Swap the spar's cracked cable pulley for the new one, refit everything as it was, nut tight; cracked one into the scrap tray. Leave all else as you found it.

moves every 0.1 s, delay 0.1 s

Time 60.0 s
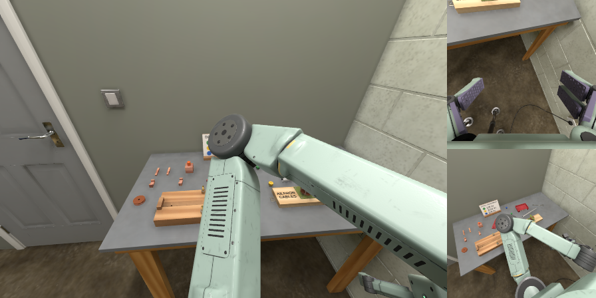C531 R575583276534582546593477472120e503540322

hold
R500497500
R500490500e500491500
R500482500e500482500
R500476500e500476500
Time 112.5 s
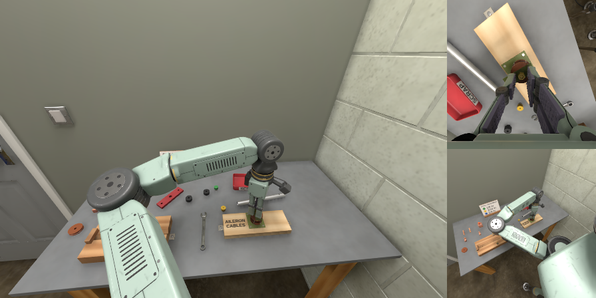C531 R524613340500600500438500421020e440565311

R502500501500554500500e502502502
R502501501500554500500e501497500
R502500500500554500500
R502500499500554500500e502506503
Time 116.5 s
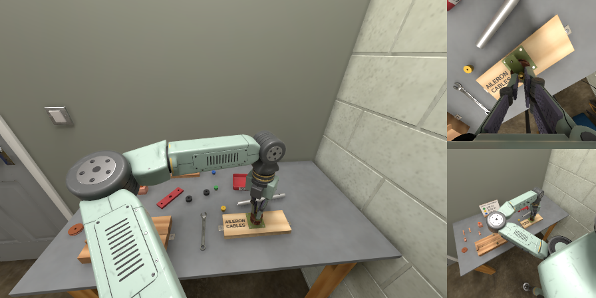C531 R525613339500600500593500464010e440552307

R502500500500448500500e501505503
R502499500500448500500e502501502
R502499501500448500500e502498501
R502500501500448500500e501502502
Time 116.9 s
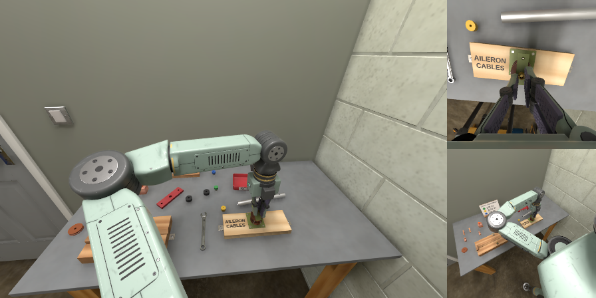C531 R526613339500600500593500538010e441553307

R502500501500449500500
R501500502500449500500e502499501
R501499502500448500500e501500501
R501500502500452500500
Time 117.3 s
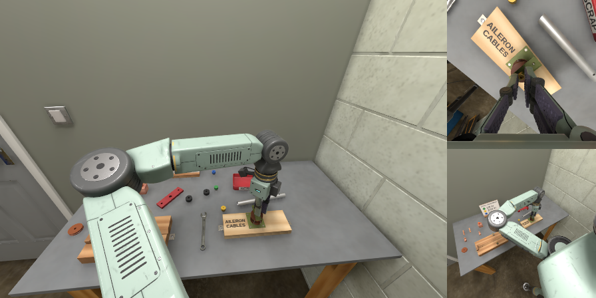C531 R526613339500600500543500590010e441553308

R501500501500468500500
hold
R500500500500498500500
hold
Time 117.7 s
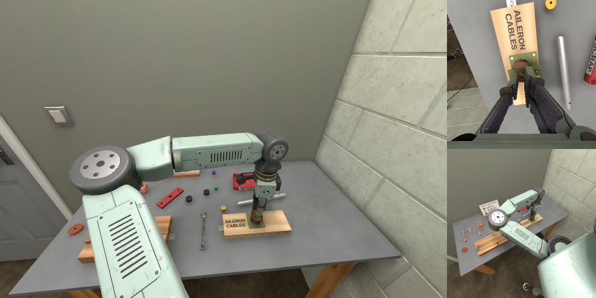C531 R526613340500600500507500600010e442550307

R499498500500501500500e498503500
R494492500500505500500e495503497
R487487502500512500500
R471492505500523500500
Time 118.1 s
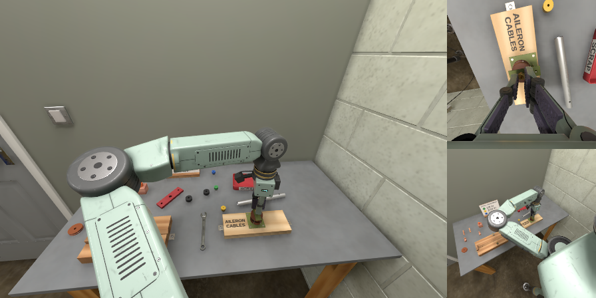C531 R524609340500600500515500599010e440551306

R459503507500532500500
R463521506500535500500
R475535504500534501500
R489535502500525501500
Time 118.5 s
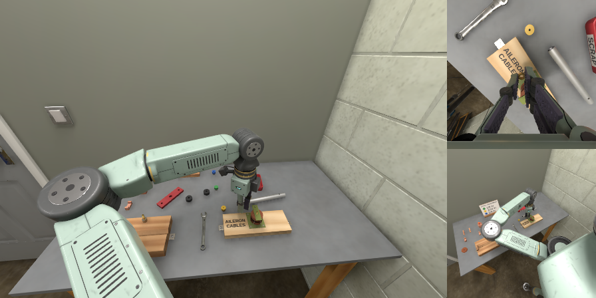C531 R510616342500600500558500582010e430561300

R496526500500516500500
R499516500500508500500
R500511500e499509502
R501507500
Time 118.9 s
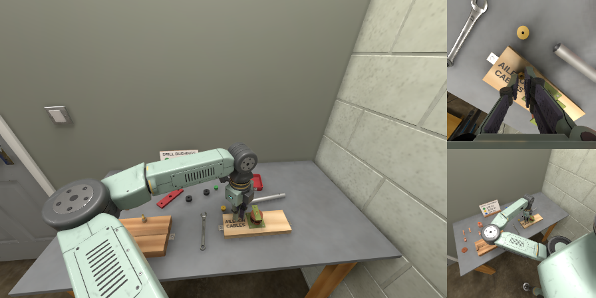C531 R509625342500600500570500572010e429567300

hold
hold
R500500500
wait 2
R500500500500500500510
hold
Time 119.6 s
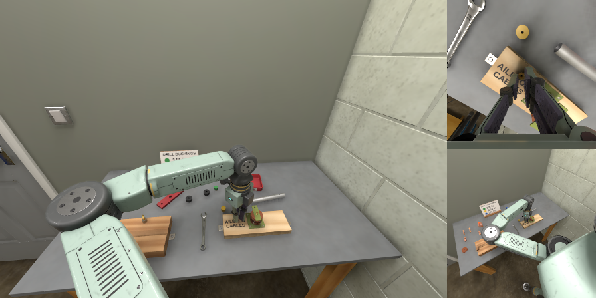C531 R509626342500600500570500572010e429568301

hold
hold
hold
hold
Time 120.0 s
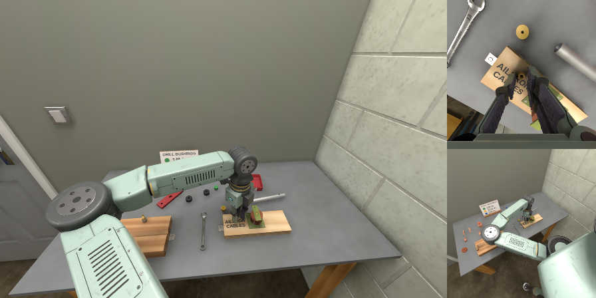C531 R509626342500600500570500572020e429568301

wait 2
R500491500500502500500
R501480500500506500537
R504468499500516500500
R509463498500526500500
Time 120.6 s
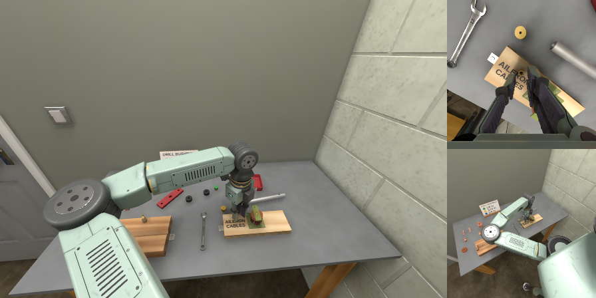C531 R509619342500600500577500564024e430564301

R523468496500534500500
R536479495500536500500
R537494495500532500500
R527507496500524500500e519509519
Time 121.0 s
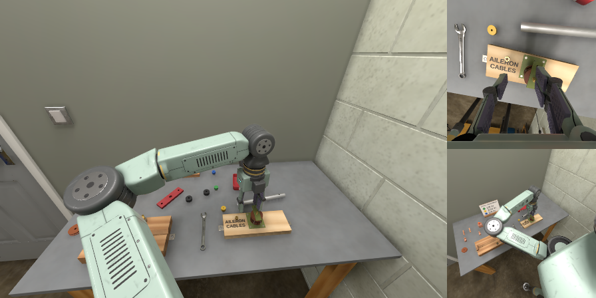C531 R521609340500600500598500521057e438562308

R514515497500513500500e509512511
R505517499500505500500e502512505
R501516500
R500514500
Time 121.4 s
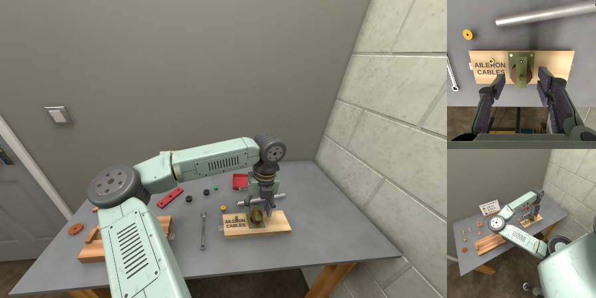C531 R525615340499600500600501509057e440566312

R500509500
R500505500500500500479
hold
hold
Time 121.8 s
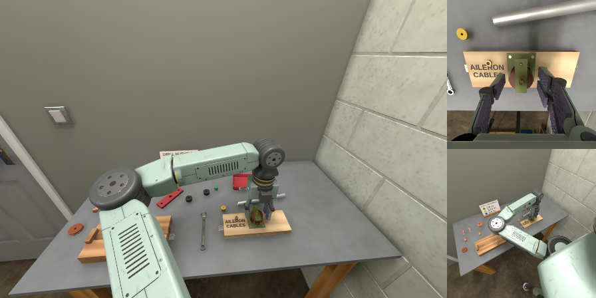C531 R525618340499600500600501509053e440567312

hold
hold
hold
hold
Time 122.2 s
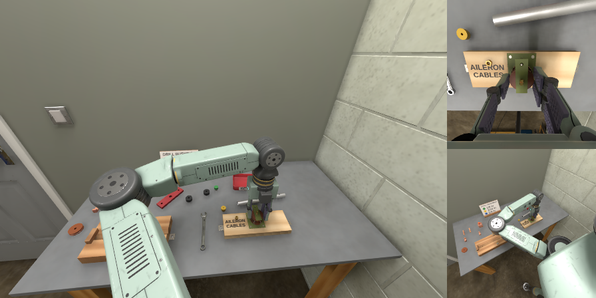C531 R525618340499600500600501509040e440567312

R500500500500500499495
hold
hold
hold
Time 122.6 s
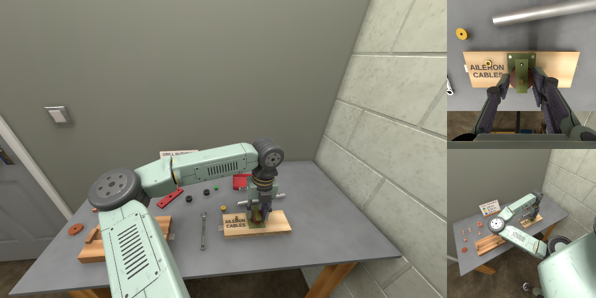C531 R525618340500600500600500509040e440568311

hold
R500491500
R501482500
R506477500
R514479501
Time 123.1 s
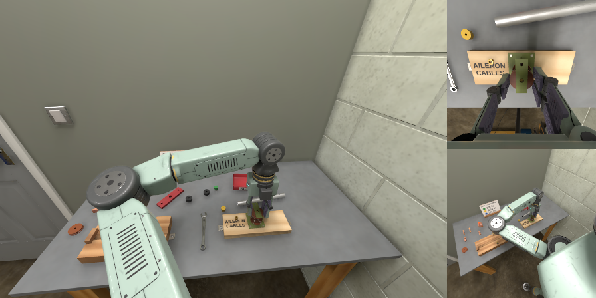C531 R525612340499600500600501509040e441564312

R533487503
R544498504
R542517503
R531533502
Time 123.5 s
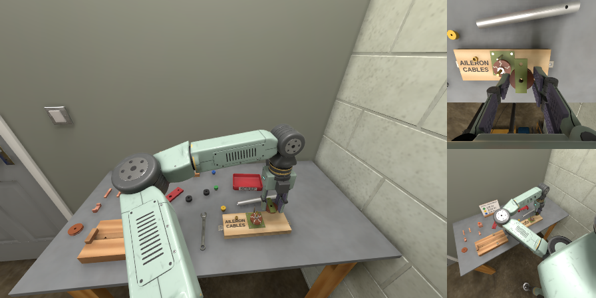C531 R541612341499600499600501509040e454561320

R516536501
R506530501
R501521500
R500513500e498509501
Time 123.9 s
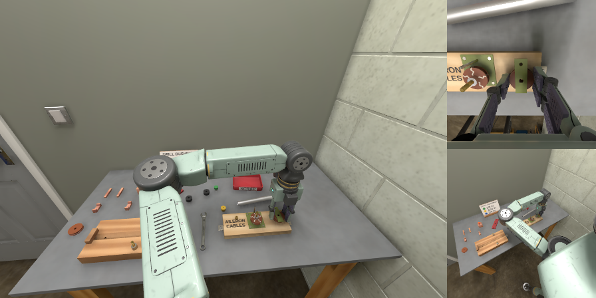C531 R545624342500600500600500509040e457567322

R499507500e500507501
R499503500
hold
hold
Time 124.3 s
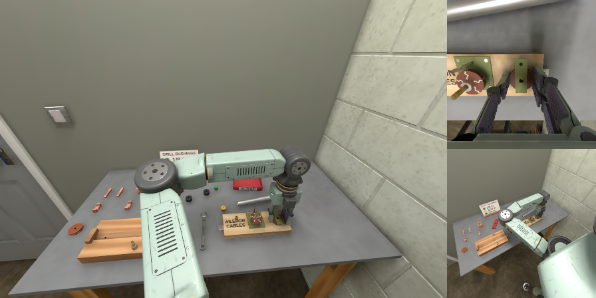C531 R545626342500600500600500509040e457569323

hold
R500500500500500500517
hold
hold
hold
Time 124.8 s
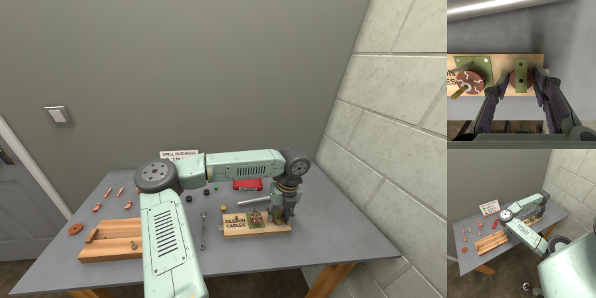C531 R545626342500600500600500509053e457569323

hold
hold
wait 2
R500491500
R500480500500500500469
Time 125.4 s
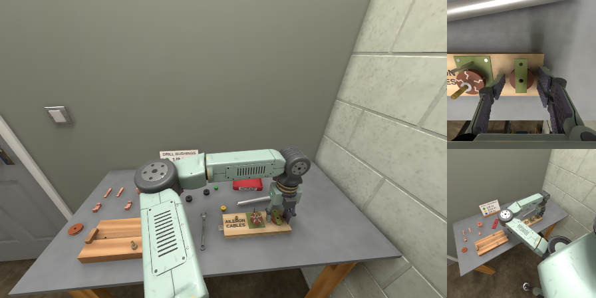C531 R545625341500600500600500509057e457568322

R497469500
R491464499
R477468498
R464475497
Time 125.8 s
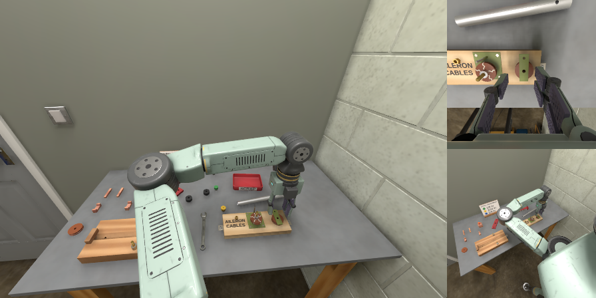C531 R541611341500600500600500509038e453561319

R458490497
R462502497e469509481
R476512498
R488516499
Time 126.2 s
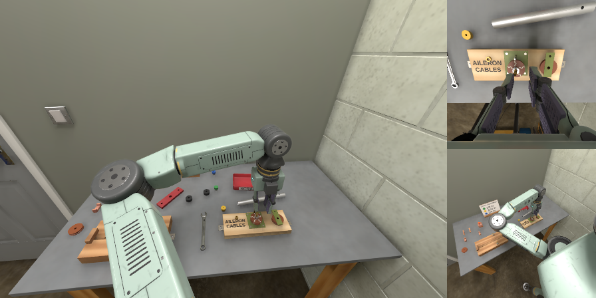C531 R526611340501600500600499509026e441564311

R497518500
R499517501
R500516500
R500514500
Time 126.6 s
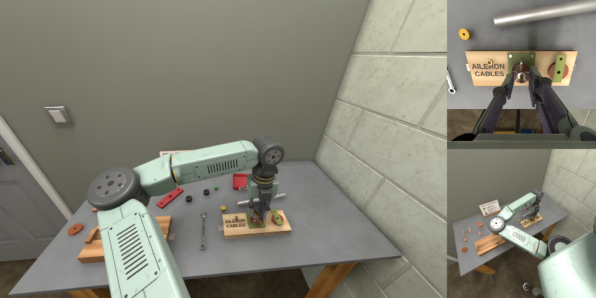C531 R525618340500600500600500509026e440567311

R500509500
R500505500
hold
hold
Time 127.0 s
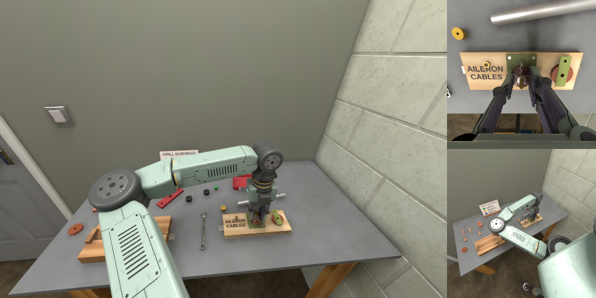C531 R525620340500600500600500509026e440568311

R500500500500500500483
hold
hold
hold
hold
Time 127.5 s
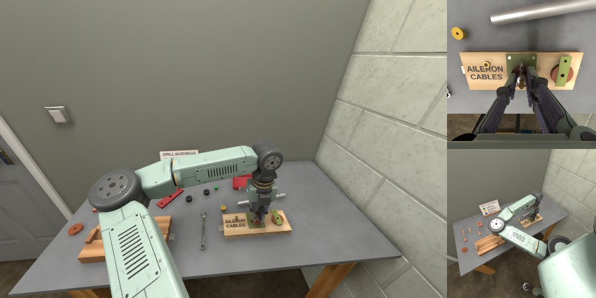C531 R525620340500600500600500509013e440568311

hold
hold
hold
R501491500
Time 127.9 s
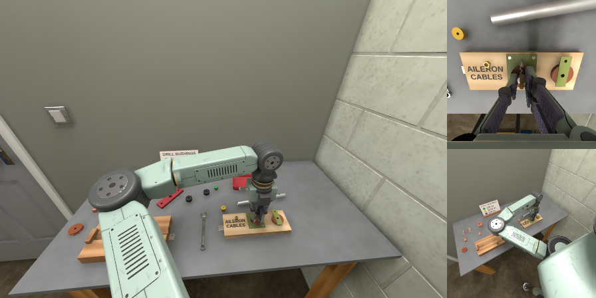C531 R525620340500600500600500509013e440568311

R501483500
R501479499
R499479499
R492480497500500500500
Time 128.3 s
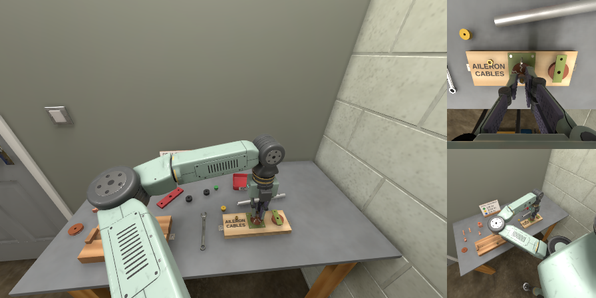C531 R525614340500600500600500509013e440564311

R482483494
R469495490
R462509488e469498468
R469525490e473500471
